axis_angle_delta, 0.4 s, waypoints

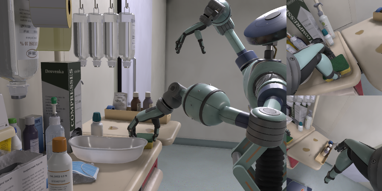R 384 -4 1321, 0 0 -100, 100 0 0, 96, tips 15 -12 123, 21 106 124, 4 106 125, -13 107 122. L 510 360 1011, 12 -17 -98, -98 -15 -10, 56, tips 16 -11 124, 21 -82 125, 4 -83 125, -12 -82 122. Camera 253 1432 1346, 24 -96 -16, -97 -24 1

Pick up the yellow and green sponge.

right position: 0.0 0.0 0.0
left position: 0.0 -0.1 1.2; gripper: 3.2; thumb: 0.0 -1.1 0.0; index: 0.0 0.7 0.0; middle: 0.0 0.6 -0.1; ring: 0.0 0.7 0.0
